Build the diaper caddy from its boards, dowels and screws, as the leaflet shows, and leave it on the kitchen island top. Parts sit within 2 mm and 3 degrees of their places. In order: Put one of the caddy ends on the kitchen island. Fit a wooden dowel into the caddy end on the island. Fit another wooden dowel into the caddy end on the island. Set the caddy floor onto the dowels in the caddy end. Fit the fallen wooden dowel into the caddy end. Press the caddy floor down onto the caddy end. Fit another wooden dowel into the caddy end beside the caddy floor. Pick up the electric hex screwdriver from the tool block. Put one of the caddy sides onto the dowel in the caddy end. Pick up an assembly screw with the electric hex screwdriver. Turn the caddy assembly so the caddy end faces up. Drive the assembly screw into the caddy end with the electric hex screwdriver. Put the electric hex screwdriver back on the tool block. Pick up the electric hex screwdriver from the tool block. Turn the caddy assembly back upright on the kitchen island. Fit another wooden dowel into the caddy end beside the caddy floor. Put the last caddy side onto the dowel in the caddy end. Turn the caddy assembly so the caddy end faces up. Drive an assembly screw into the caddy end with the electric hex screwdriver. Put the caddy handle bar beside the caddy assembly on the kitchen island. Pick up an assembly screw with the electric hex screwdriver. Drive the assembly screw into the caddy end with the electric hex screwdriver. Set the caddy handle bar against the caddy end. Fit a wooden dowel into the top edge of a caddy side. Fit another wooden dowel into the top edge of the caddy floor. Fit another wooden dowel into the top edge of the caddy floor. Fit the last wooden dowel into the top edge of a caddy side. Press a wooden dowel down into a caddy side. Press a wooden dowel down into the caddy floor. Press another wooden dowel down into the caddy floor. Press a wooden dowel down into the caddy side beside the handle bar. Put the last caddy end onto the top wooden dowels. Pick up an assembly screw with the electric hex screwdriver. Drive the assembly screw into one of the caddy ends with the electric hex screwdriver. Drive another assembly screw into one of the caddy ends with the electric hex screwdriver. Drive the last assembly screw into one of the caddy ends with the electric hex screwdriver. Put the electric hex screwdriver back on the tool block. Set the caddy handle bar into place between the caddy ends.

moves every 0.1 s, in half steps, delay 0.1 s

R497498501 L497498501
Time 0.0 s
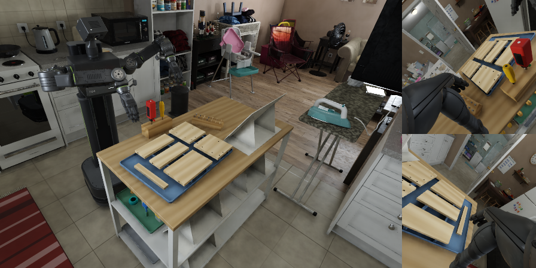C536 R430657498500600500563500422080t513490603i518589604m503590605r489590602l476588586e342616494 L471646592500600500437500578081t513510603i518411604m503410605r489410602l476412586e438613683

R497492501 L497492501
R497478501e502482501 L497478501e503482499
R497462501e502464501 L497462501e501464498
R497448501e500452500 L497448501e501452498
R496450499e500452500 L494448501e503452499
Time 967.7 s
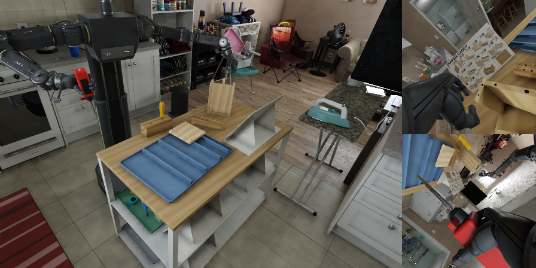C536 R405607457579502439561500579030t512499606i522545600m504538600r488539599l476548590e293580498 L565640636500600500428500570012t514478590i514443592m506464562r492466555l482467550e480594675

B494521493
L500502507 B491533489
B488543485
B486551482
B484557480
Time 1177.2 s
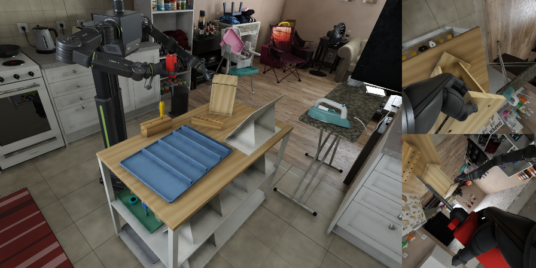C536 R484606529600502496504500600030t512499606i522545600m504538600r488539599l476548590e369580497 L544654651592487463485401497009t513473604i518451605m503451605r490453599l477455591e450621717

hold
L498498503
hold
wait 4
L498498503499500497500
L498500503
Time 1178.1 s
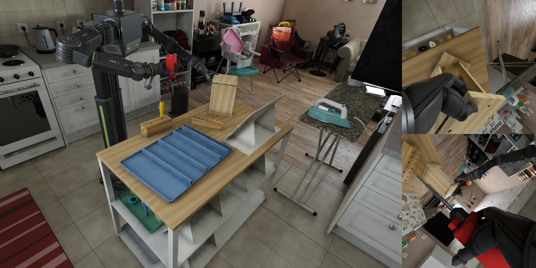C536 R484606529600502496504500600030t512499606i522545600m504538600r488539599l476548590e369580497 L544654651592487463484401497009t513473604i518451605m503451605r490453599l477455591e450621717

L498502503
L498504503
hold
L498502503
hold
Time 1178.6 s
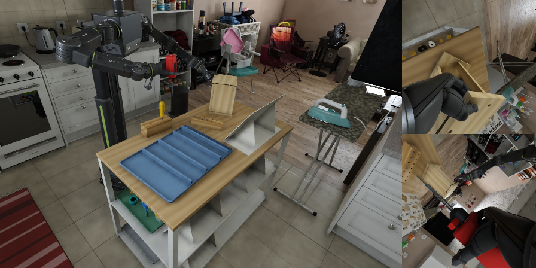C536 R484606529600502496504500600030t512499606i522545600m504538600r488539599l476548590e369580497 L544654651592486463484401497009t513473604i518451605m503452604r490453599l477455591e450622717

hold
hold
hold
hold
hold
hold
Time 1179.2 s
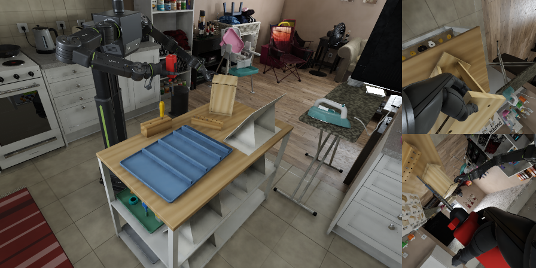C536 R484606529600502496504500600030t512499606i522545600m504538600r488539599l476548590e369580497 L544654651592486463484401497009t513473604i518451605m503452604r490453599l477455591e450622717

hold
hold
L498500503500502500500t503475489i499513495m500503499r500501500l500499500
Lt500497500i500501500m500501500r500501500l500499500
Lt500501500i500499500m500499500r500499500
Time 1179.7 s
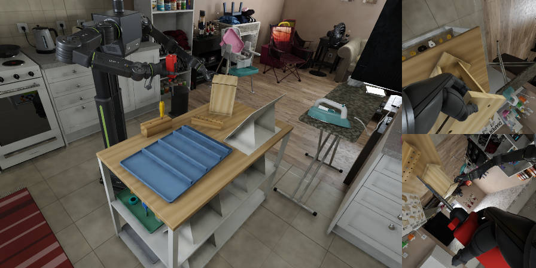C536 R484606529600502496504500600030t512499606i522545600m504538600r488539599l476548590e369580497 L544655651592486462484401497010t514473604i518451605m503451604r490453599l477455591e450621717

L498500503t500501500i500498500m500498500r500498500l500498500
Lt500500499i500497500m500497500r500497500l500498500
Lt500501499i500497500m500497500r500496500l500497500
Lt500506499i500492500m500492500r500490501l500489500
Lt500511499i500487500m500487500r500487502l500483501
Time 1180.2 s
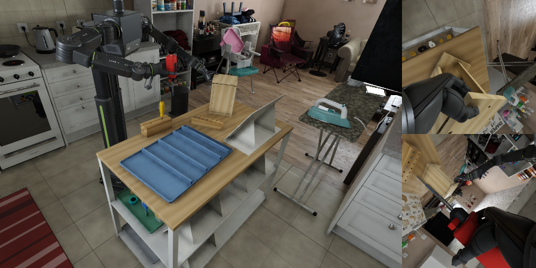C536 R484606529600502496504500600030t512499606i522545600m504538600r488539599l476548590e369580497 L544655651591486462484401497018t513478604i518447605m503448605r490450599l477452591e450621717

Lt500512500i499488500m500487501r500486502l499485501
Lt500507500r500491502l500489500
Lt500501501l500494499
Lm500499500
Lr500499500
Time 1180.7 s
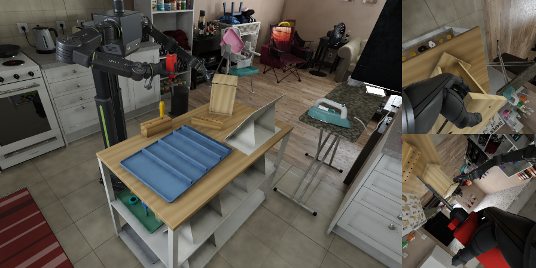C536 R484606529600502496504500600030t512499606i522545600m504538600r488539599l476548590e369580497 L544655651591486462484401497041t513488604i517435605m503435605r490435602l476433592e450621717

hold
hold
L489498505
L479498510
L465498515
L456498521
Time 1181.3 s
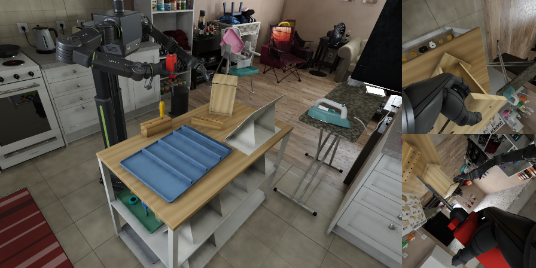C536 R484606529600502496504500600030t512499606i522545600m504538600r488539599l476548590e369580497 L542655652592486462484401497040t513487605i517434605m503435605r490434602l476432591e448621719

L451500522
L451500522
L459500518
L469498513
L482498509
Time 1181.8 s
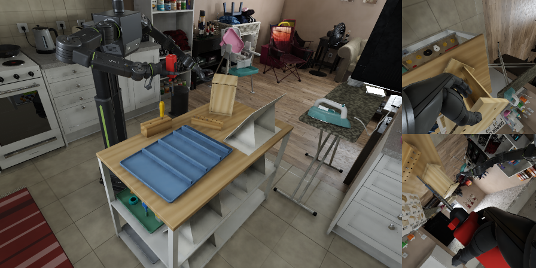C536 R484606529600502496504500600030t512499606i522545600m504538600r488539599l476548590e369580497 L533655656592486462484401497040t513487605i517434605m503435605r490434602l476432591e443620725

hold
hold
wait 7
Lt510495500i501492500m500497501
Lt533478495i502476497m500487502r499492501l500498500
Lt544459482i503458487m500458496r498476499l497492498
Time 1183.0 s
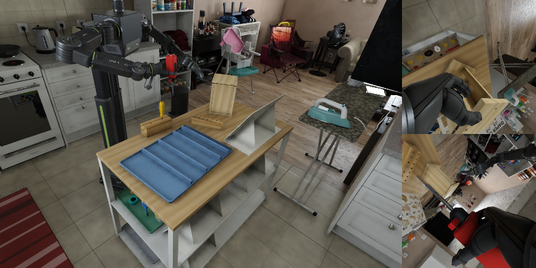C536 R484606529600502496504500600030t512499606i522545600m504538600r488539599l476548590e369580497 L532655656591486462484401497041t518485605i518431605m503433606r490434602l476432591e442620726

Lt535445468i504457480m500445484r497461492l493476490
Lt505443461m501453479r497457483l492472486
Lt488460471l493474483
Lt491482485i501495495l496486488
Lt497497499i498505505m500502502
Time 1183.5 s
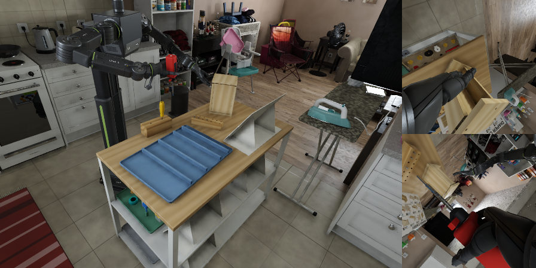C536 R484606529600502496504500600030t512499606i522545600m504538600r488539599l476548590e369580497 L532655656591486462484401497026t551417565i522384586m504374588r486384588l468400576e442620726

Lt500512508i493530519m499532518r500515509l500503502
Lt491523512i492558523m499573509r503554513l504532515
Lt479533507i494565514m501582479r505579487l511562502
Lt470536496i499549503m502558461r505566460l513563477
Lt476535494i501527497m502523467r503533457l508540466
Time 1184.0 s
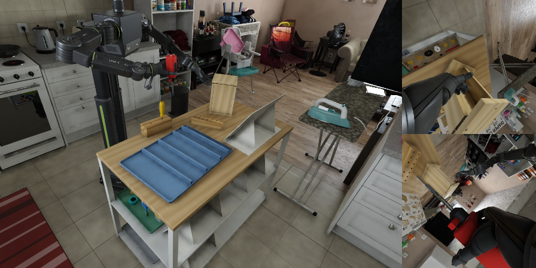C536 R484606529600502496504500600030t512499606i522545600m504538600r488539599l476548590e369580497 L532655656591486462484401497000t542426575i513439608m504453589r490449592l477443585e442620726

Lt479535494i501514497l504511473
Lt480536492i500509498m500501497l503501490
L497498501500498500500t481535493i499509498m500501498r500500498l501500496
L496492492491492506500t481535492i499507498l501500498
L493484478479484512500t487536488i498506498m500500497
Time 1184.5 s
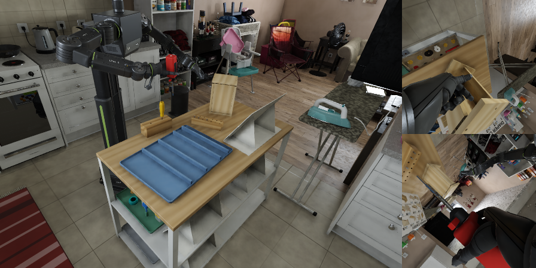C536 R484606529600502496504500600030t512499606i522545600m504538600r488539599l476548590e369580497 L532655656592486463484401497000t531424579i513454606m505464565r491466556l481468551e442620726

L492470458465474522500t490532496i498503499l500500499
L492460445453466529500t495512498i497499500
L493454437446462533500t496506500e527532441
L492452434443460536500t498502499i498501499e528534432
L492450434442458538500t498502499
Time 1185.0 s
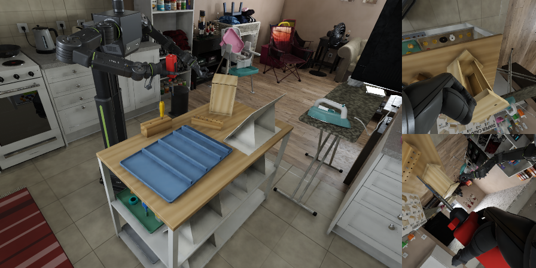C536 R484606529600502496504500600030t512499606i522545600m504538600r488539599l476548590e369580497 L531648647599497486500403525000t522462568i514458605m505463563r491466556l481468550e447625716

L491450435442458538500t500501499i499500500
L493450437443458536500
L494450438443458536500
L494448438443458536500t498500500i499500500e535506417
L494448438442458535500e544484433
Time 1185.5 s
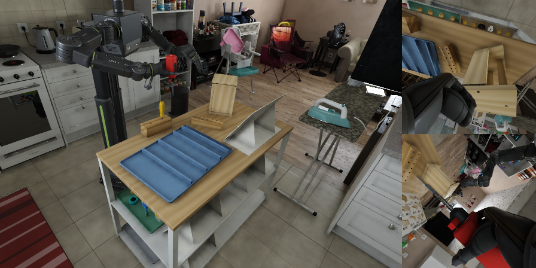C536 R484606529600502496504500600030t512499606i522545600m504538600r488539599l476548590e369580497 L530639634596525513511424564000t522464568i514459605m505463563r491466556l481468550e454630699

L496448439442458535500e551464450
L496448439442458535500t498499500e555450463
L497448442443458536500i500501500e552444468
L495448443443458536500e548442473
L497450444443458536500t499500500e543440476
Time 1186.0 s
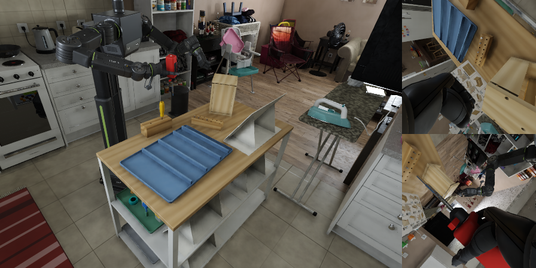C536 R484606529600502496504500600030t512499606i522545600m504538600r488539599l476548590e369580497 L528629620579557524501460592000t518463568i514460605m505463563r491466556l481468550e464620690

L497450444442458535500e538442480
L497450444441460537500e534442482
L497450444441460537500e529444486
L498450447441460537500e526446487
L496450446441458537500e520458485
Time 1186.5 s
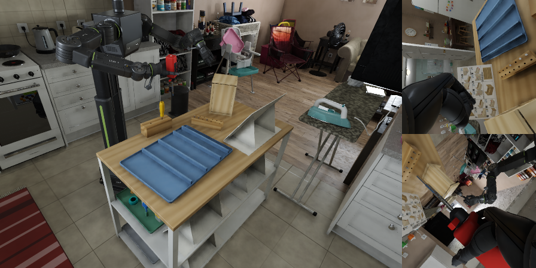C536 R484606529600502496504500600030t512499606i522545600m504538600r488539599l476548590e369580497 L527620607553584515477498597000t518463568i514460604m505463563r491466556l481468550e472608686

L496452446442458535500e511480474
L496452446442458535500e505500462
L498454447442458535500e499512456
L496456449442460535500
L497462459451466529500
